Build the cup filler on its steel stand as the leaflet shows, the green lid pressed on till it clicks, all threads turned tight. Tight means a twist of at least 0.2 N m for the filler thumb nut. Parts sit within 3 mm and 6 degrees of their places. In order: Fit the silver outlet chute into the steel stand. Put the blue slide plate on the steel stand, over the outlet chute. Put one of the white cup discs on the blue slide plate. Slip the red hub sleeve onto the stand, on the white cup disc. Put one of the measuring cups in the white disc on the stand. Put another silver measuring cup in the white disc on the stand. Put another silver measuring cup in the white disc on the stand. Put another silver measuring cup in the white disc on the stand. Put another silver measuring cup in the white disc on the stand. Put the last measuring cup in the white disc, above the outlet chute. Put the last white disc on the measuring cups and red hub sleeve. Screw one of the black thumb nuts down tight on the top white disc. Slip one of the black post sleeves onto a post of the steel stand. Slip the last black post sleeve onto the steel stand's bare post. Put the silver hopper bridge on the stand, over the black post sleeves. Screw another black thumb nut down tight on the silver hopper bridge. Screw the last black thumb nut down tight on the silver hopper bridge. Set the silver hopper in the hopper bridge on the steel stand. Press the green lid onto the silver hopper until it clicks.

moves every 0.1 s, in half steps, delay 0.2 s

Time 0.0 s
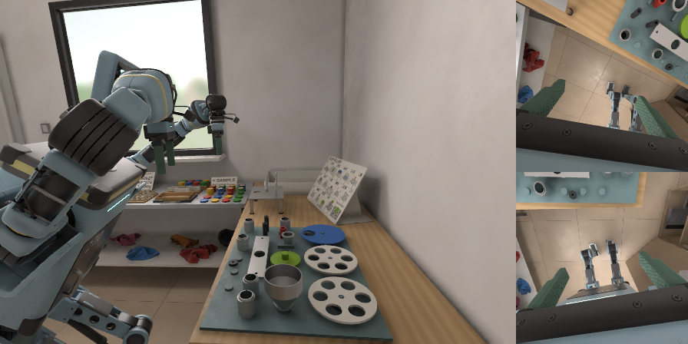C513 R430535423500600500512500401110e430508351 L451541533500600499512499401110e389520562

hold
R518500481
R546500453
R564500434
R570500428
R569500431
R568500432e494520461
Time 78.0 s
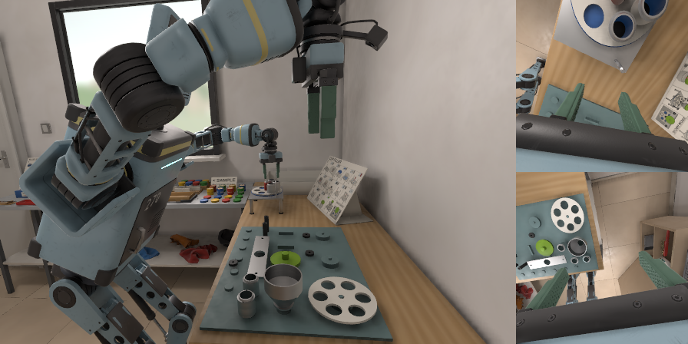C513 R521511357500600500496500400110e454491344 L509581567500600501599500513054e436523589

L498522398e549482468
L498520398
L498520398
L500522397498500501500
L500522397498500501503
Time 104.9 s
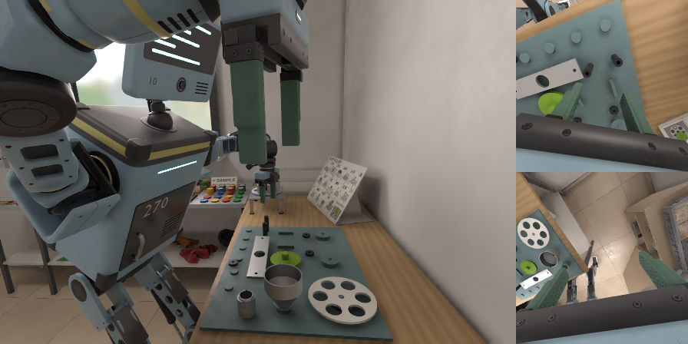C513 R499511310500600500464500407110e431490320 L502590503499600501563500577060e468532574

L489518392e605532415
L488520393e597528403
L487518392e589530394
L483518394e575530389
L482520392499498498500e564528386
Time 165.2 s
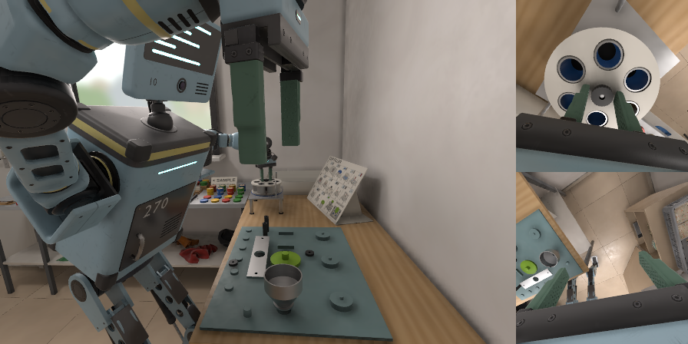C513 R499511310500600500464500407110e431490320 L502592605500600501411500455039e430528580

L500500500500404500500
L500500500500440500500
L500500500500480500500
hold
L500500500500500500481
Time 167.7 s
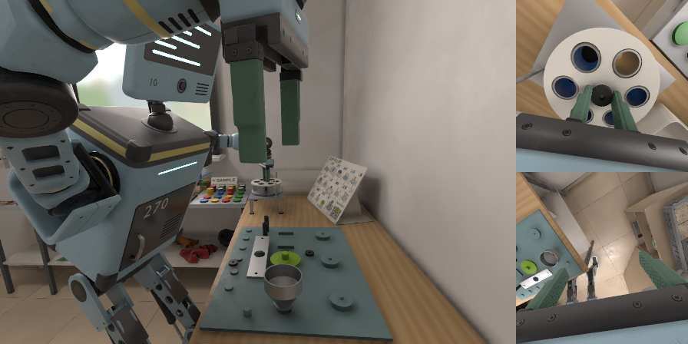C513 R499510311500600500464500407110e431490320 L502593605499600501466499594030e430530580

L502498499500602500500e500506500
L502498499499602498500
L502498499499602498500
L502498499500602500500e500504500
L502498499500602500500
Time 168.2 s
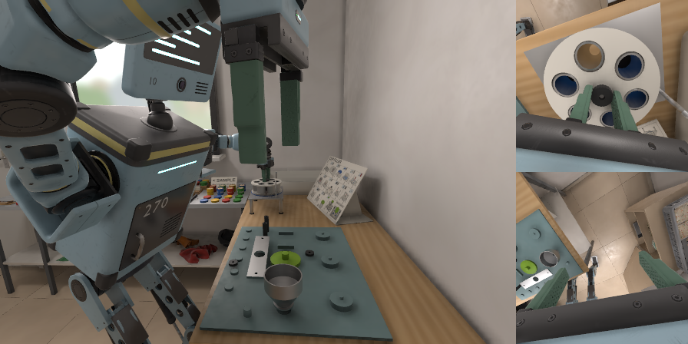C513 R499510311500600500464500407110e431490320 L502593605500600501565500576030e430531580

L502498499500604500500
L501498497500604500500e500504500
L500498500500604500500
L500498500500606500500
L500498500500600500500e500502500
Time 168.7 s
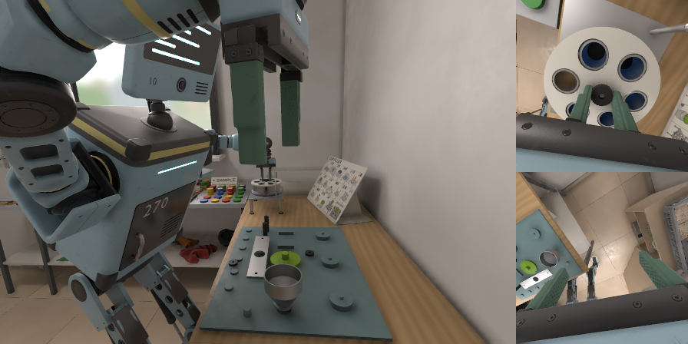C513 R499511310500600500464500407110e431490320 L502593605500600501600501491031e430531580

L502498499500564500500
hold
hold
hold
L500498500500548500500
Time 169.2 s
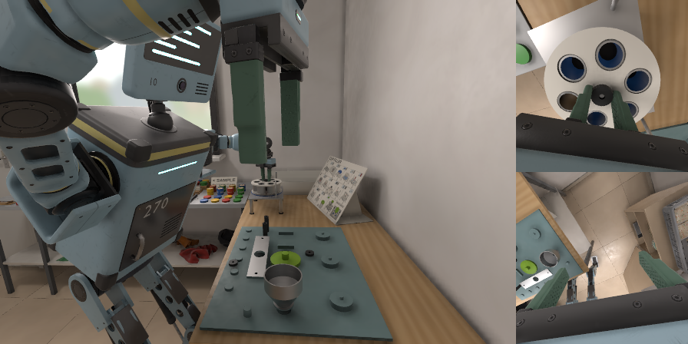C513 R499510310500600500464500407110e431490320 L502593605499600501580501440031e430531580

L500498500500584500500e500502500
L500500500500562500500
L500500500500524500500
hold
hold
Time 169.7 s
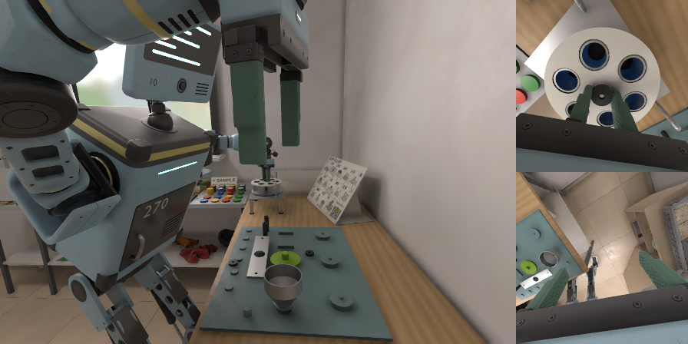C513 R499511310500600500464500407110e431490320 L502593605499600501551501414030e430532580

hold
hold
L499500498
hold
hold
L499500498500502500510
L499500498500502500509
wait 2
L500494500
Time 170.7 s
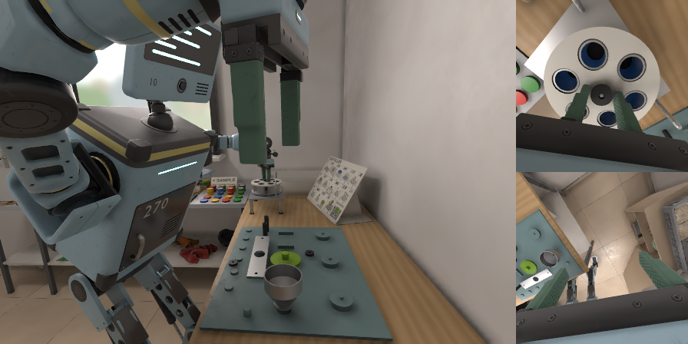C513 R499511310500600500464500407110e431490320 L502593605500600501550501413039e430531580

L500484500
L500472500
L498462501
L498466501
L500484500
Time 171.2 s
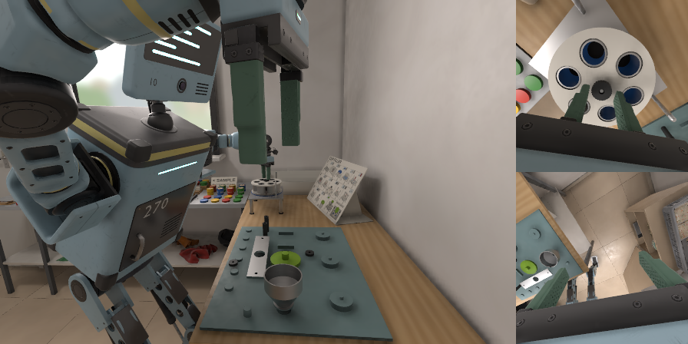C513 R499511310500600500464500407110e431490320 L502588605500600501550501413039e430531580

L500496500
hold
L500500500
B498502502
B493508506
B487517511
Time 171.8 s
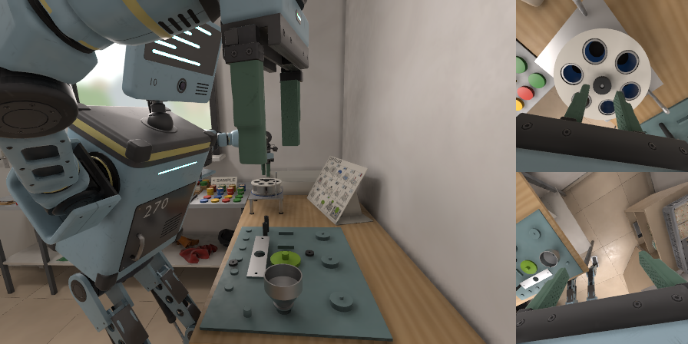C513 R499511310500600500464500407110e431490320 L502585605500600501550501413039e429529580

B482524515
B480527518
B480527518
B484522515
B489515509
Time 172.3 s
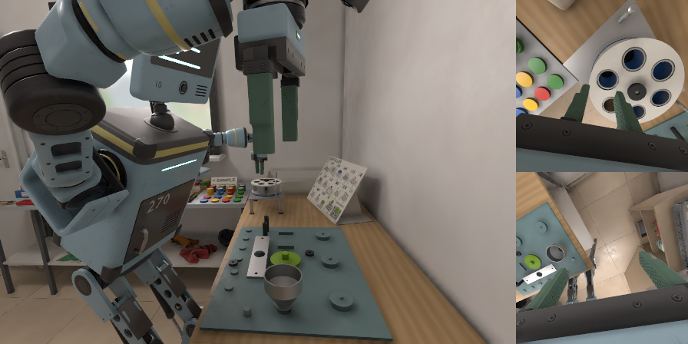C513 R502510327500600500468500405110e433490333 L491585621499600501554501416039e420529592

B495506504
hold
hold
hold
hold
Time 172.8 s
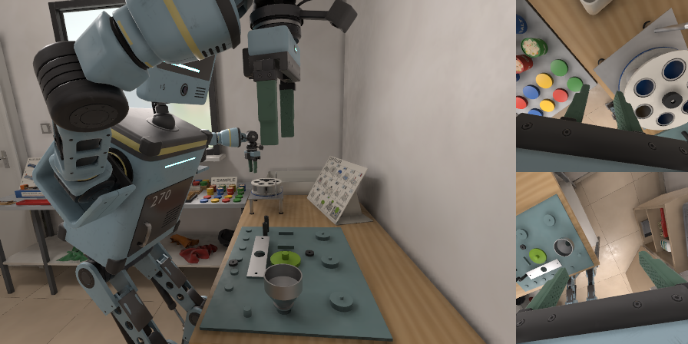C513 R503510339500600499471500404110e434490342 L483585633500600501556501417039e413529601

hold
hold
hold
L504500469
L507500438
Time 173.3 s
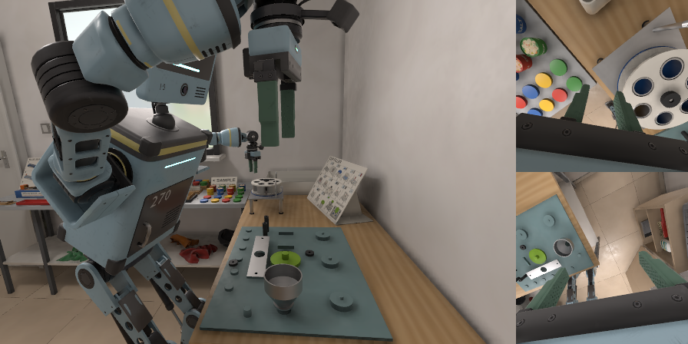C513 R503510338500600500471500404110e434490342 L483585632500600501556501417039e413529601

L509500415e486498497
L510500402500498500500e492500498
L512502397e500504500
L513504396498498501497e508502502
L513508396e514502503
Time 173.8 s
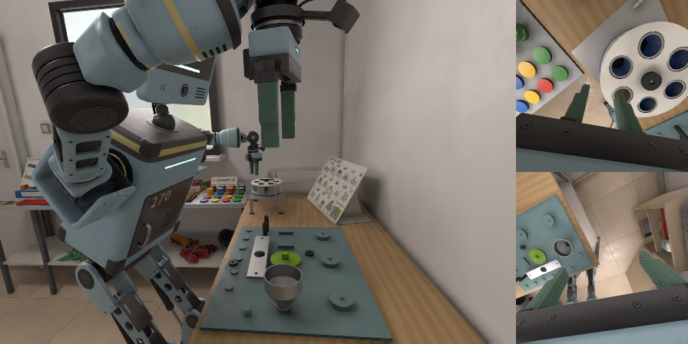C513 R503511338500600500471500404110e434490342 L485585615500600501556501418039e410529600

L514508393e519500504
L512508394e529504505
L513510396499498498500e538504504
L513514399e547506503
L512520397
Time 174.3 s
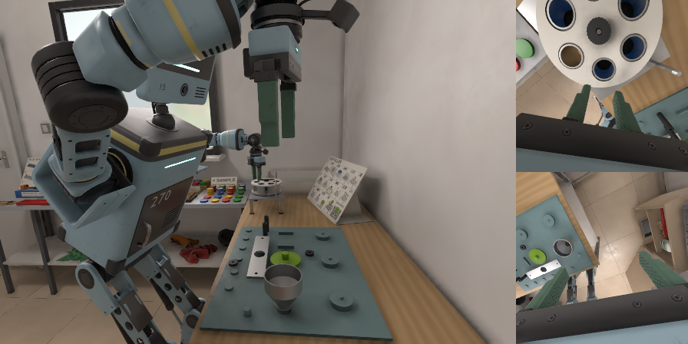C513 R503510338500600500471500404110e434490342 L490587586499600501557501418036e415529601

L513524399
L513528399498498501500
L512528401
L513530399
L512530401
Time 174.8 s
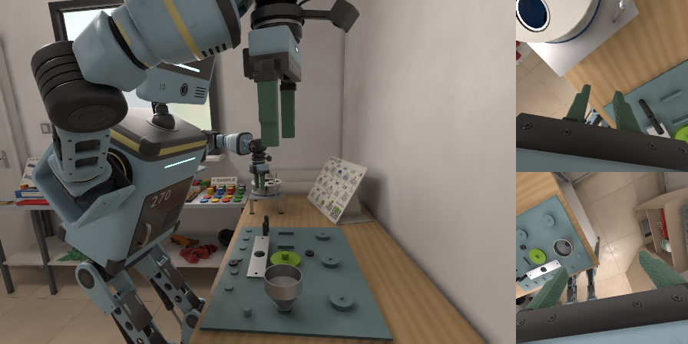C513 R503510338500600500471500404110e434490342 L493592561500600501558501419036e431530602

L514530400
L514530400500498500500
L511532404
L510534420
L507534441e560516463
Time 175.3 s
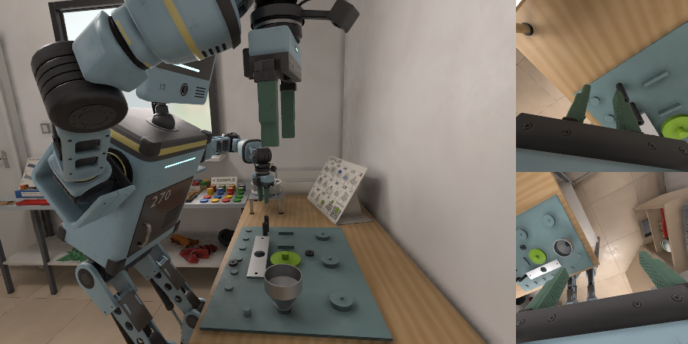C513 R503510338500600500471500404110e434490342 L497600533500600501559501419036e459535595

L505522468
L503506491499500498500
L500500500
hold
L500502500
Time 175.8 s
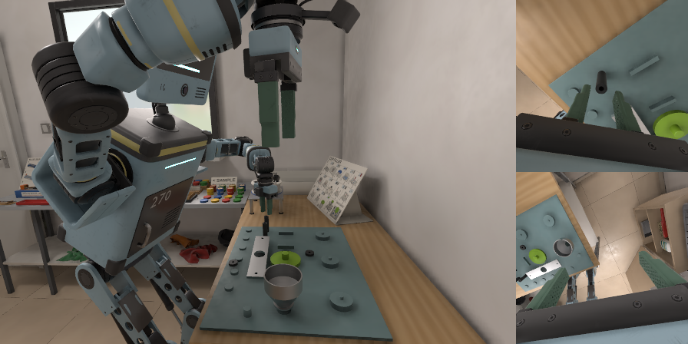C513 R503511338500600500471500404110e434490342 L500608517500600501560501420036e473539587

L500512500
L500524500
L498528501
L499528503
L500530500
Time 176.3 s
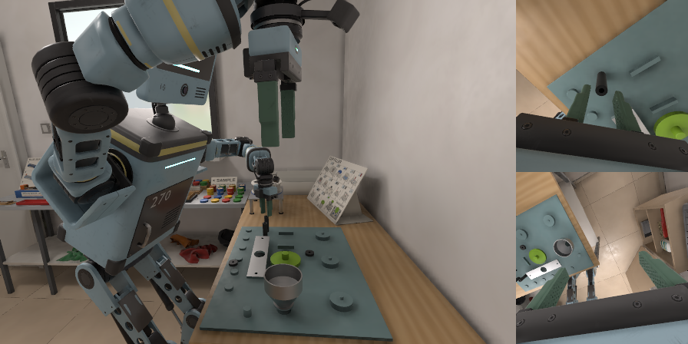C513 R503511338500600500471500404110e434490342 L500610517500600500560500420036e473540587

L500530500
L500522500
L500514500
hold
hold
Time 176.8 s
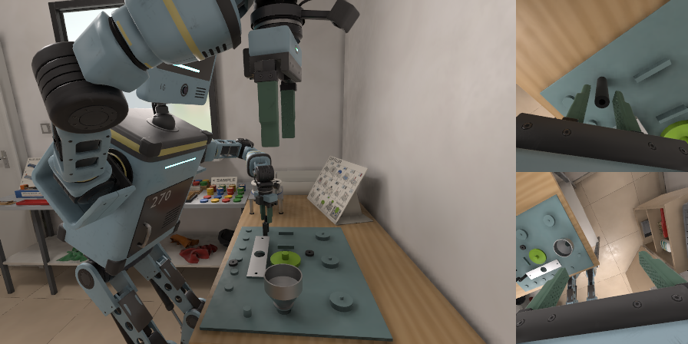C513 R503511338500600500471500404110e434490342 L500617517500600500560500420036e473543586

L500500500500500500473
hold
hold
hold
hold
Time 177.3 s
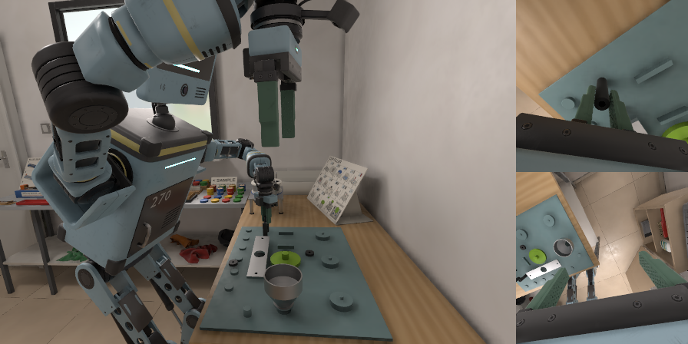C513 R503511338500600500471500404110e434490342 L500619517500600500560500420019e474543586

hold
L500478500
L501454502
L504430517
L507416533500498500500
L514416555
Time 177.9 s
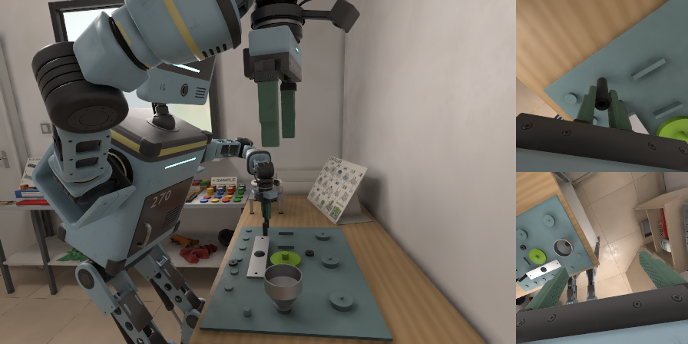C513 R503511338500600500471500404110e434490342 L500612518500600500559500420019e473541587

L519426573501498502500
L521436584501496502500
L522440588
L523442590500498500500
L525442589500498500500
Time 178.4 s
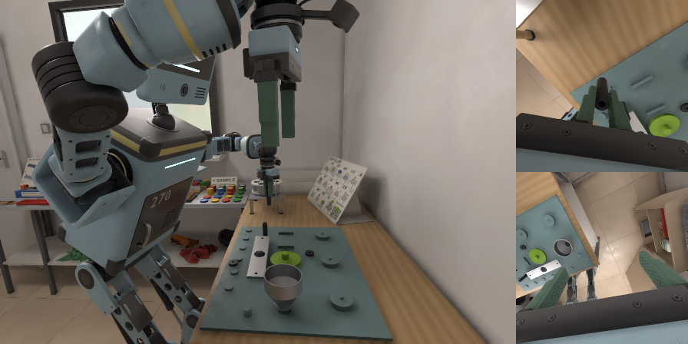C513 R503511338500600500471500404110e434490342 L504593533500600500561500421019e458534595

L525444589
L526444591502496499500
L525450593e478500507
L525460593e486504504
L522482581502498499500
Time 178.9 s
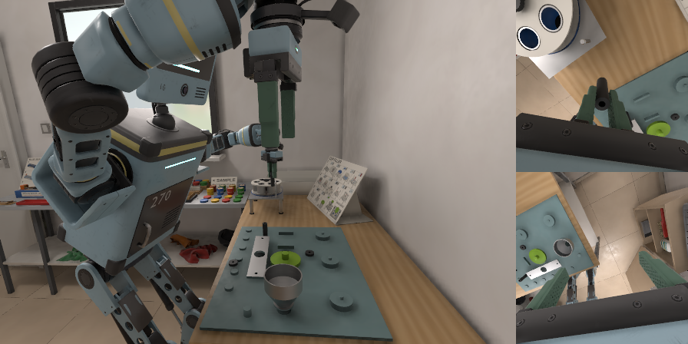C513 R503511338500600500471500404110e434490342 L510577558500600500563500422019e446532600

L517504563503496501500
L510510534
hold
L500500500
hold
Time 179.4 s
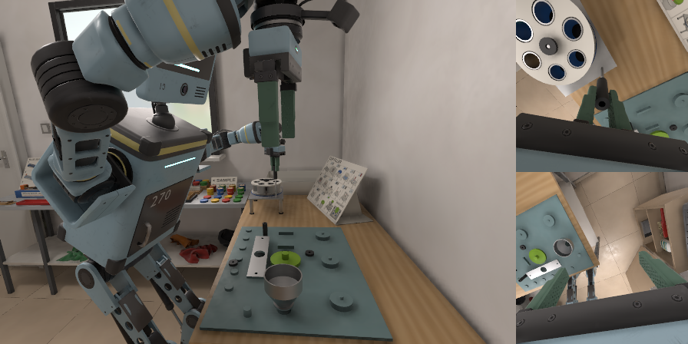C513 R503511338500600500471500404110e434490342 L514573577500600501565501424019e443532600

hold
L500506500
L502512499
L502512499
L500510500
L500508500
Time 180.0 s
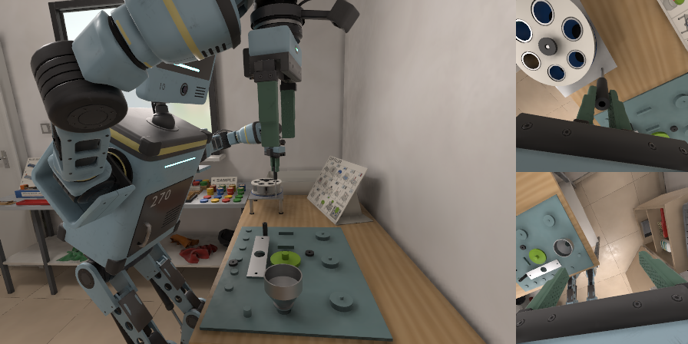C513 R503511338500600500471500404110e434490342 L514574577500600501565501424019e443532600

L500508500
L500508500
L500508500
L500508500
L500508500
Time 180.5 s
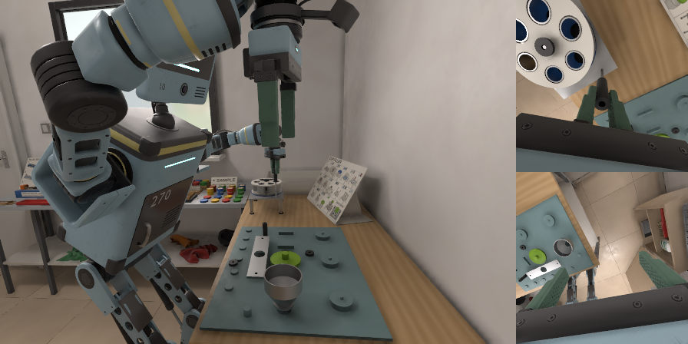C513 R503511338500600500471500404110e434490342 L514577577500600501565501424019e442532600

L500508500
L500512500
L499524498
L499534498
L500540500
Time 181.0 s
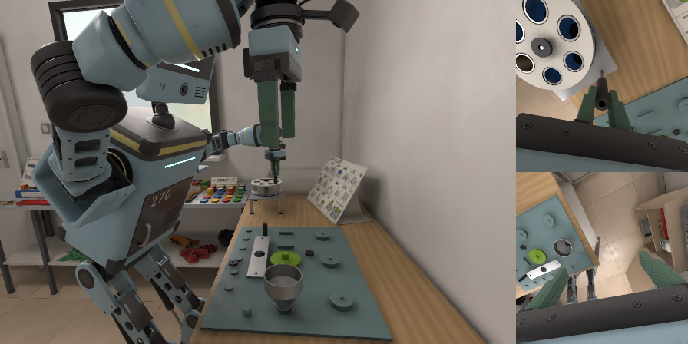C513 R503511338500600500471500404110e434490342 L514579577500600501565501424019e442532600

L500542500
L500540500
L500540500
L500540500
L500538500
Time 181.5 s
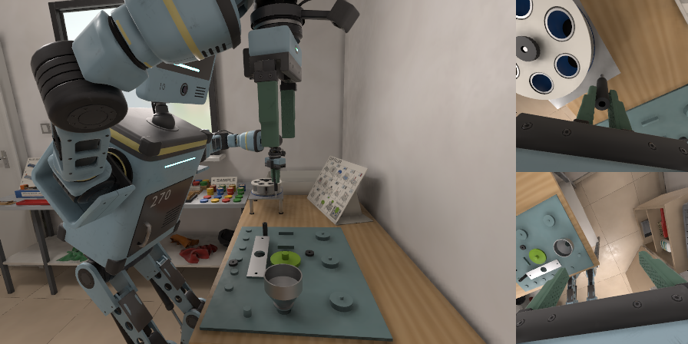C513 R503511338500600500471500404110e434490342 L514589577500600501565501424019e441532601

L500528500
L500514500
L500506500
hold
hold
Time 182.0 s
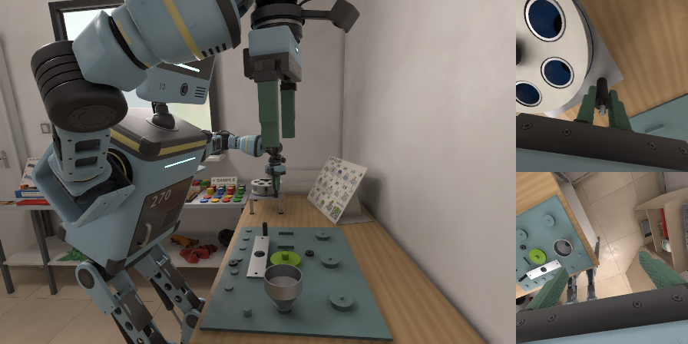C513 R503511338500600500471500404110e434490342 L514598577500600501565501424019e442532600

L500502500498500501510
L500502500498500501509
hold
hold
L500494500e497508502
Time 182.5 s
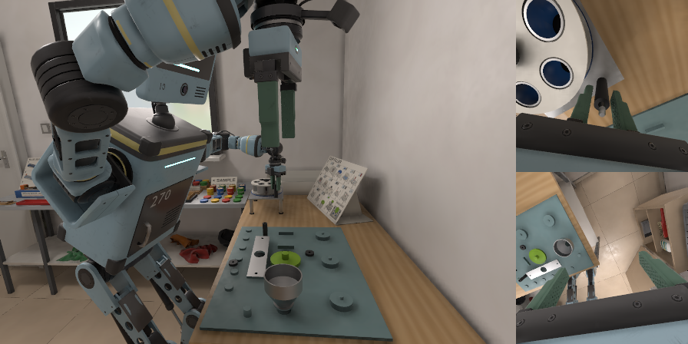C513 R503511338500600500471500404110e434490342 L514598577499600500565501424029e442532600

L500470500
L500442500
L497418492
L494408480
L488426453
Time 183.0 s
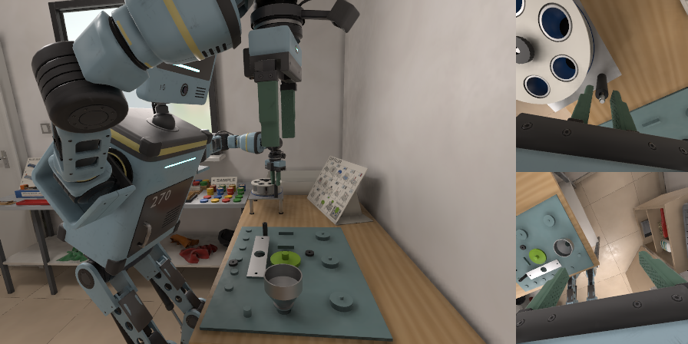C513 R503510338500600500471500404110e434490342 L514590577500600500565501424028e441533601

L482454425500500500503
L480490410
L478520404500498500503
L478538404
L478542407
